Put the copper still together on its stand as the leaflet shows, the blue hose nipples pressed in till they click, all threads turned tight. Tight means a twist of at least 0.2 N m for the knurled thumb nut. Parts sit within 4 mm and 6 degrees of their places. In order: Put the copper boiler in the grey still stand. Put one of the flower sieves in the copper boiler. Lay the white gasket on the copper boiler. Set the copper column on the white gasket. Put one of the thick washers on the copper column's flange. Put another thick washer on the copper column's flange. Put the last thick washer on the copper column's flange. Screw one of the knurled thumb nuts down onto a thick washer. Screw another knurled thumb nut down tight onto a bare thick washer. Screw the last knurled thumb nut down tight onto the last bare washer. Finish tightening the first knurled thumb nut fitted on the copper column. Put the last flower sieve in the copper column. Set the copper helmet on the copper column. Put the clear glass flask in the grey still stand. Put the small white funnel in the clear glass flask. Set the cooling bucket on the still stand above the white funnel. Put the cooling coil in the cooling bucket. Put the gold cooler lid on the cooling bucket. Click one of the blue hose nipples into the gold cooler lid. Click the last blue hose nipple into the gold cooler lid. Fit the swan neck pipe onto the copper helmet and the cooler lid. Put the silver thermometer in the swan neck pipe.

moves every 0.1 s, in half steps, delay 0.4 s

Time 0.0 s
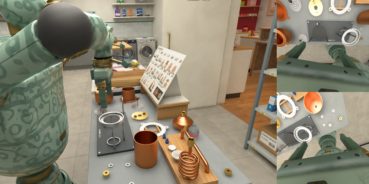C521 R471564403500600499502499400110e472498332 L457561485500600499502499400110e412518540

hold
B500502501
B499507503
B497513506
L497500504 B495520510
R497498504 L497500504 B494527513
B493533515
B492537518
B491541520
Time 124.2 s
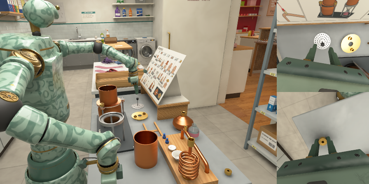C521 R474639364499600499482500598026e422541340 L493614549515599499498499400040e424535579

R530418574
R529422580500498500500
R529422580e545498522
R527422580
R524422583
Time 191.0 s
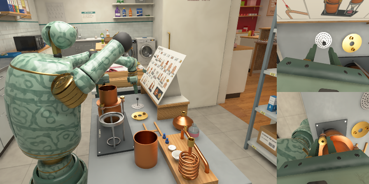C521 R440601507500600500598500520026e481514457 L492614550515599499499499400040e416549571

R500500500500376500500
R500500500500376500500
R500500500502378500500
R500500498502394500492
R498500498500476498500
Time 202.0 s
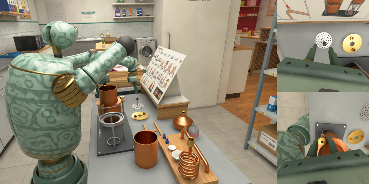C521 R440601507500600500580500560033e486521458 L492614550515599499499499400040e416549571

R500498502502568500486
R500500502500616498500
R500500502500624498500
R500500502500628500500
R501500504500626500500
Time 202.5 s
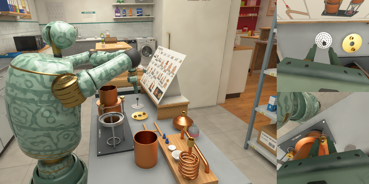C521 R440601507500600499508501600027e492533459 L492614550515599499499499400040e416549571

R501500504500628500500
R501500504500612498510
R501498504502528498503
R502498502502438498497e516520501
R500498498500388500500
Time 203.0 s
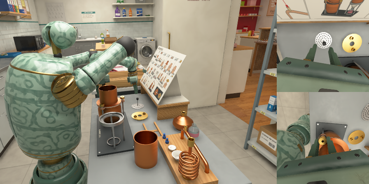C521 R440601507500600499591500542026e485519458 L492614550515599499499499400040e416549571

R500500498500378500500
R500500500500376500500
R498500500500378500500
R498498500500378500500
R500500500502392500492
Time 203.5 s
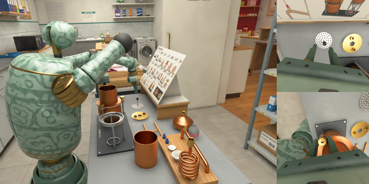C521 R440601507500600500591500541033e484518458 L492614550515599499499499400040e416549571

R500500498502476498500
R500500500500566498484
R500500502498616500500
R500500502500624500500
R499500504500626500500
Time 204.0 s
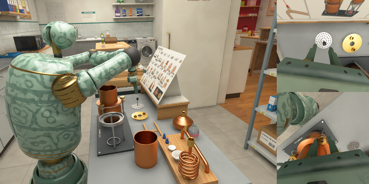C521 R440601507500600499507501600028e492534459 L492614550515599499499499400040e416549571

R499500504500628500500
R501500504500628498500
R501500504500620498500
R501500504500578498500
hold
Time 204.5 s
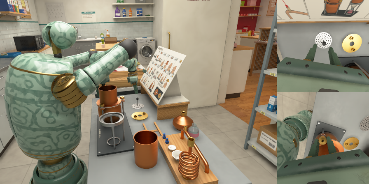C521 R440601507500600500579500561026e487522458 L492614550515599499499499400040e416549571

R503500505502508498500
hold
hold
R503500505502454500510e514518502
R503500505502404500507
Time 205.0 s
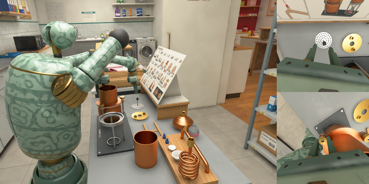C521 R440601507500600499599500488026e479512457 L492614550515599499499499400040e416549571

R502500502500380498500
R500498500502380498500
R498498500502378500500
R498500500500378500500
R500500500500376498500
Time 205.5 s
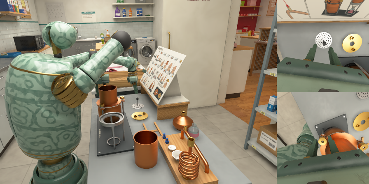C521 R440601507500600500598500521033e483516457 L492614550515599499499499400040e416549571

R500500498500394498492
R498500498500476500500
R500500502500566500485
R500500502500614498500
R500500502500626498500
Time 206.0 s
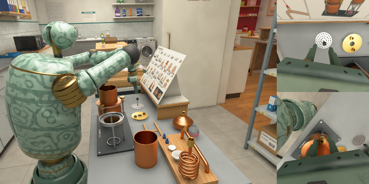C521 R440601507500600500525500597033e491531459 L492614550515599499499499400040e416549571

R499500504500628500500
R499500504500626500500
R501500504500626500500
R501500504500610498510
R501500504502528498500
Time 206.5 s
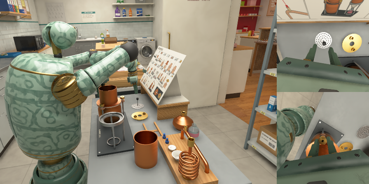C521 R440601507500600500564500577026e488525458 L492614550515599499499499400040e416549571

R500500502502438500500
R500500498500388500500e538546501
R500498498500380500500
R498498500500378500500
R498500500500376500500
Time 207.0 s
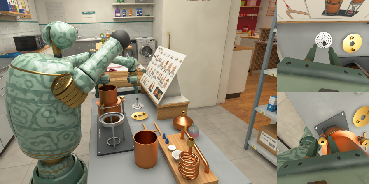C521 R440601507501600500600499503036e481514458 L492614551515599499499499400040e416549571

R500500500500378498497
R500500500502394498489
R498500500500476500500
R502500502500566500486
R500500502500614500500
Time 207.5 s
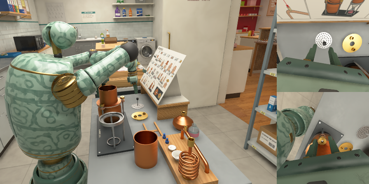C521 R440601507500600500546500589036e490528458 L492614550515599499499499400040e416549571

R500500502500624498500
R502500502500628498500
R502500502500626500500
R501500504500628500500
R501500504500612500510
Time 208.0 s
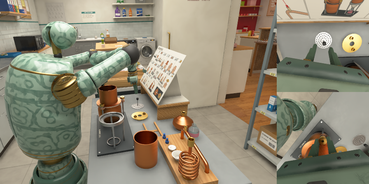C521 R440601507500600500545500589026e490528458 L492614550515599499499499400040e416549571

R501500504500528498503
R502500502500438498500
R500500498500388500500
R500498498500378500504
R502500500502378500500e532552502
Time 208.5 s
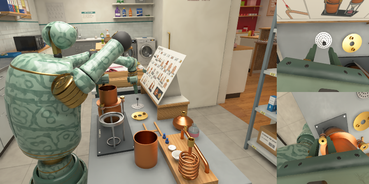C521 R440601507500600500600500502034e481514457 L492614550515599499499499400040e416549571

R502500500502378500500
R498500498500378500500
R498498498500392498492
R498500500500474498500
R500500502500566498486
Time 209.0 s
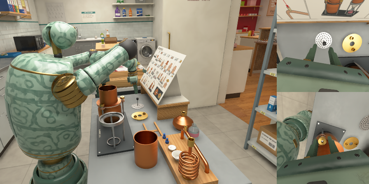C521 R440601507500600500564500576033e488525458 L492614550515599499499499400040e416549571

R500500502500616500500
R500500502500626500500
R499500504500628500500
R499500504500628500500
R501500504500626500500
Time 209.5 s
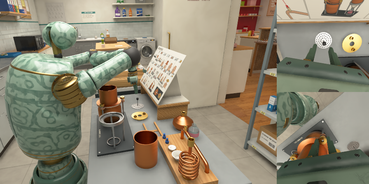C521 R440601507500600500525500597026e491531459 L492614550515599499499499400040e416549571

R501500504500620498500
R501500506500578498500
R503500507502534498500
hold
hold
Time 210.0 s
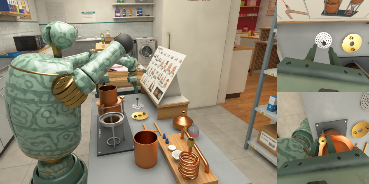C521 R440601507500600500598500521026e483516457 L492614550515599499499499400040e416550571

R503500505502454498510
R503500505502404500508
R501500504502380500500
R500500500502378498500
R498498498500378498500
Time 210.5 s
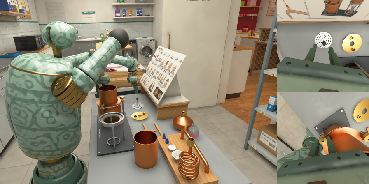C521 R440601506500600499599500487026e479512457 L492614550515599499499499400040e416549571

R498500500500376500500
R500500500500378500500
R500500500502394500492
R498500498500478500500
R500500502500566498490
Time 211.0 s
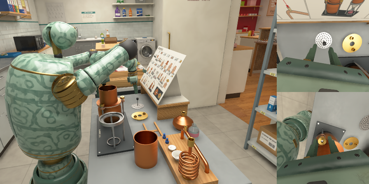C521 R440601507500600500564500577034e489526458 L492614550515599499499499400040e416549571

R500500502500614498490
R500500502500626500490
R499500504500626500500
R499500504500628500500
R501500504500626498500
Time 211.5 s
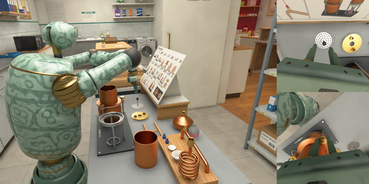C521 R440601507500600500525500597026e491532459 L492614550515599499499499400040e416549571

R501500504500612498510
R501500504500528498503e486482500
R502500502502438500497
R500498500502388500500
R500498498500378500500
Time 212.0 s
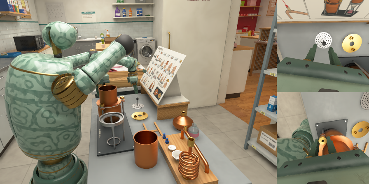C521 R440601507500600499598500520026e483517457 L492614550515599499499499400040e416550571

R498500500500376498500
R498500500500378498500
R500500498500378500500
R500500498500392500492
R498500500500474500500
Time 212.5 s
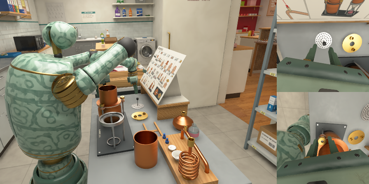C521 R440601507500600500580500560033e487523458 L492614550515599499499499400040e416549571

R498500502502564498485
R500500502500616498500
R500500502500626500500
R499500504500626500500
R499500504500626500500
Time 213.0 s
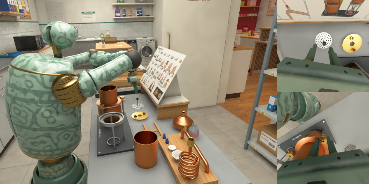C521 R440601507500600499508501600027e492535459 L492614550515599499499499400040e416549571

R499500504500628500500
R501500506500610498510
R501500506502528498500
R502500502502438500500e520526501
R500498498500390500500
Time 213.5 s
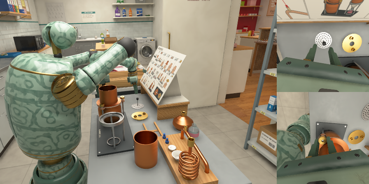C521 R440601507500600499591500541026e485520458 L492614550515599499499499400040e416549571

R500498498500378500500
R498500500500376500500
R500500500502378500500
R500500498502378500497
R498500498500394498489
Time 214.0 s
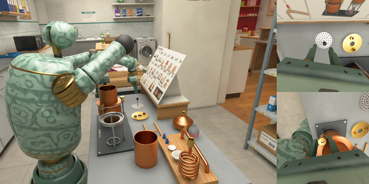C521 R440601507500600500591500541036e485520458 L492614550515599499499499400040e416549571

R498500500500478498500
R498500502500566500490
R498500502500616500490
R500500502500626500490
R499500504500626500500
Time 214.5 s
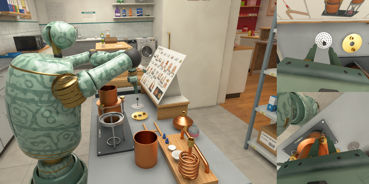C521 R440601507500600500507500600026e492535459 L492614550515599499499499400040e416549571

R499500504500626500500
R499500506500628498500
R501500506500620498500
R501500506502578498500
R503498507502534498500
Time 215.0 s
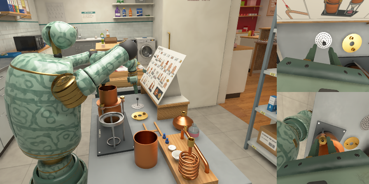C521 R440601507500600500579500561026e487523458 L492614550515599499499499400040e416549571

hold
hold
R503498507502454500510
R503498507502404500508e532538502
R501500504502380500500
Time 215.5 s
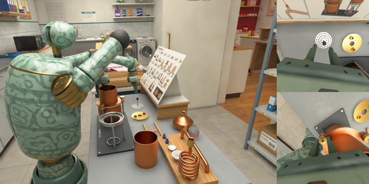C521 R440601506500600499599500488026e480513457 L492614550515599499499499400040e416549571

R498500500502376498500
R498500498502376498500
R500500498500378500500
R500500500500378500500
R500500500500394500492
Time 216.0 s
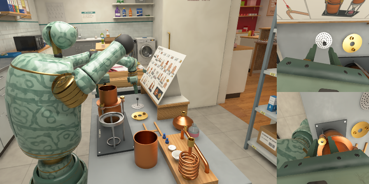C521 R440601507500600499591500541034e485520458 L492614551515599499499499400040e416549571

R498500500500476500500
R498500500500566498479
R498498500500614498500
R498498498500624500500
R502498502502624500500
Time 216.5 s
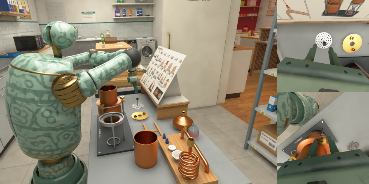C521 R440601507500600500507500600034e492535459 L492614550515599499499499400040e416549571

R502498502500622500500
R502498502500624500500
R502498502500608500510
R502498502500526500503
R502498500500436498497
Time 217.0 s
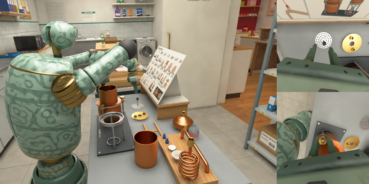C521 R440601507500600500580500560026e487523458 L492614550515599499499499400040e416549571

R500498500502388498500
R500498500502376500500
R498500498500376500500
R498500498500378500500
R498500500500376498500
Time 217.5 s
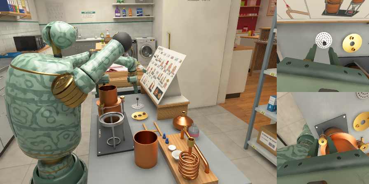C521 R440601507500600500598500519034e483517458 L492614550515599499499499400040e416549571

R500500500500392498492
R500500500500474500500
R498500500500562500483
R500500502500610500500
R500500502500620500500
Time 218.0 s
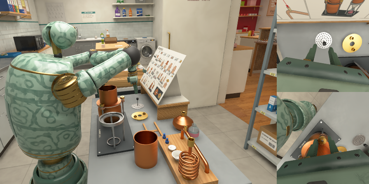C521 R440601507500600500525500597033e492533459 L492614550515599499499499400040e416549571

R499500504500622500500
R499500504500622498500
R502498502500622498500
R502498502500614500500
R502498502500588500500
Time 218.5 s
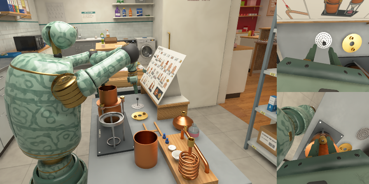C521 R440601507500600500560500580026e489527458 L492614550515599499499499400040e416549571

R502498500502552500500
R502498500502524498500
hold
hold
hold
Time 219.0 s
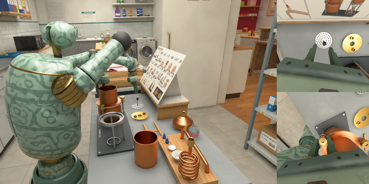C521 R440601507500600499600500497027e481514458 L492614550515599499499499400040e416549571

hold
R502498500500452500510
R502498500500402500508e534542502
R502498498500378500500
R500500498500378498500
R498500500500378498500
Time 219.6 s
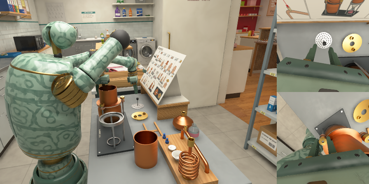C521 R440601507500600500599500487026e480513457 L492614550515599499499499400040e416549571

R498500500500378500500
R500500500500378500500
R500500498500392500492
R498500498500474500500
R498498500500564500480
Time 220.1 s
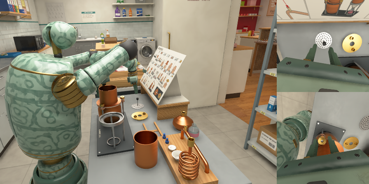C521 R440601507501600500564500577034e489526458 L492614550515599499499499400040e416549571

R498498502500614500500
R497498504500624500500
R499498504500626500500
R501498504500620498500
R502498502502588498500
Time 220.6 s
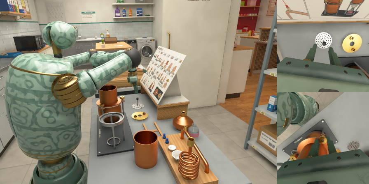C521 R440601507500600499525500597026e492533459 L492614550515599499499499400040e416549571

R502498502502552500500
R502498502502522500500
R502498500500510500500
hold
hold
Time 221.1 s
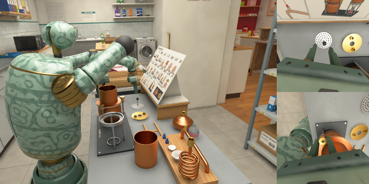C521 R440601507501600500594500533026e484519458 L492614550515599499499499400040e416549571

hold
R502498500500504498510
R502498500500504498509
R502498500
hold
R500496500
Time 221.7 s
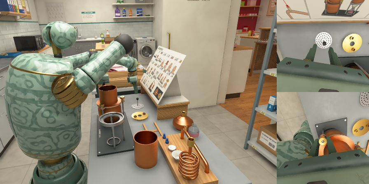C521 R440601507500600500597500525026e484518458 L492614550515599499499499400040e416549571

R498480500
R498460500
R498442498
R498434498
R498428498500496502500
